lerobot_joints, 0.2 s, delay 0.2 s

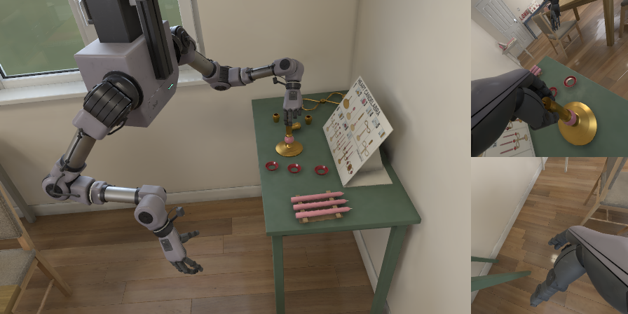R joints -46 12 132 0 -60 100, 242 -297 70, 36 55 -76, 26 -84 -48, 96, tips 15 -12 123, 26 105 124, 5 106 125, -16 106 122, -40 102 103. L joints 11 40 99 78 -98 -71, 433 375 151, 1 0 -100, -8 100 0, 20, tips 15 -28 124, 22 -64 125, 5 -63 125, -12 -42 56, -28 -40 51. Torso joints 520. Base. Camera 661 -943 1033, -28 73 -62, 96 27 -10
{"right_j1.pos": -45.9, "right_j2.pos": 11.7, "right_j3.pos": 132.0, "right_j4.pos": -0.2, "right_j5.pos": -60.1, "right_j6.pos": 100.0, "right_grip.pos": 100, "right_thumb_x.pos": 15.0, "right_thumb_y.pos": -12.1, "right_thumb_z.pos": 123.1, "right_index_x.pos": 25.9, "right_index_y.pos": 105.4, "right_index_z.pos": 124.4, "right_middle_x.pos": 5.0, "right_middle_y.pos": 106.4, "right_middle_z.pos": 125.3, "right_ring_x.pos": -16.1, "right_ring_y.pos": 106.2, "right_ring_z.pos": 121.7, "right_little_x.pos": -39.7, "right_little_y.pos": 102.0, "right_little_z.pos": 103.2, "left_j1.pos": 11.0, "left_j2.pos": 39.8, "left_j3.pos": 99.0, "left_j4.pos": 78.0, "left_j5.pos": -97.7, "left_j6.pos": -71.2, "left_grip.pos": 21, "left_thumb_x.pos": 15.3, "left_thumb_y.pos": -28.5, "left_thumb_z.pos": 124.3, "left_index_x.pos": 22.0, "left_index_y.pos": -64.1, "left_index_z.pos": 125.4, "left_middle_x.pos": 5.0, "left_middle_y.pos": -63.0, "left_middle_z.pos": 125.1, "left_ring_x.pos": -11.7, "left_ring_y.pos": -42.2, "left_ring_z.pos": 56.1, "left_little_x.pos": -27.6, "left_little_y.pos": -39.5, "left_little_z.pos": 51.2, "t1.pos": 520.1, "forward.pos": 0.0, "left.pos": 0.0, "turn_left.pos": 0.0}

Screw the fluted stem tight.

{"right_j1.pos": -46.0, "right_j2.pos": 11.8, "right_j3.pos": 132.0, "right_j4.pos": 0.0, "right_j5.pos": -60.0, "right_j6.pos": 100.0, "right_grip.pos": 100, "right_thumb_x.pos": 15.0, "right_thumb_y.pos": -12.0, "right_thumb_z.pos": 123.1, "right_index_x.pos": 25.9, "right_index_y.pos": 105.4, "right_index_z.pos": 124.4, "right_middle_x.pos": 5.0, "right_middle_y.pos": 106.3, "right_middle_z.pos": 125.3, "right_ring_x.pos": -16.1, "right_ring_y.pos": 106.2, "right_ring_z.pos": 121.8, "right_little_x.pos": -39.7, "right_little_y.pos": 102.0, "right_little_z.pos": 103.2, "left_j1.pos": 12.0, "left_j2.pos": 39.1, "left_j3.pos": 98.0, "left_j4.pos": 77.8, "left_j5.pos": -99.8, "left_j6.pos": -72.6, "left_grip.pos": 6, "left_thumb_x.pos": 15.2, "left_thumb_y.pos": -33.1, "left_thumb_z.pos": 123.3, "left_index_x.pos": 22.0, "left_index_y.pos": -61.7, "left_index_z.pos": 124.9, "left_middle_x.pos": 5.0, "left_middle_y.pos": -61.1, "left_middle_z.pos": 124.2, "left_ring_x.pos": -11.7, "left_ring_y.pos": -43.2, "left_ring_z.pos": 56.1, "left_little_x.pos": -27.6, "left_little_y.pos": -40.5, "left_little_z.pos": 51.2, "t1.pos": 520.3, "forward.pos": 0.1, "left.pos": -0.1, "turn_left.pos": 0.0}
